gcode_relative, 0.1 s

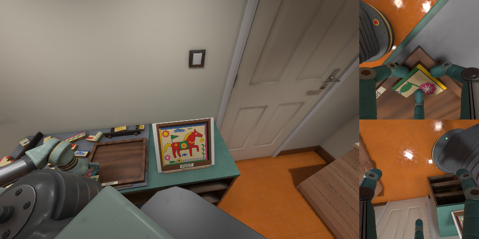R 266 -382 1098, 0 0 -100, 0 100 0, 142, tips 0 -82 147, 71 41 147, -71 41 147. L 91 544 798, 0 0 -100, -42 91 0, 41, tips 0 29 132, 25 -14 132, -24 -14 133. Base. Camera 93 44 1420, 63 39 -67, 52 -85 0

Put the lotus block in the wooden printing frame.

T2 G91 G1 X0.0 Y0.0 Z0.0 A0.0 B0.0 C0.0 S26.5
T2 M100 (thumb) 0.0 2.8 1.8
T2 M100 (index) 2.0 -1.0 0.0
T2 M100 (middle) -3.0 -2.0 2.0
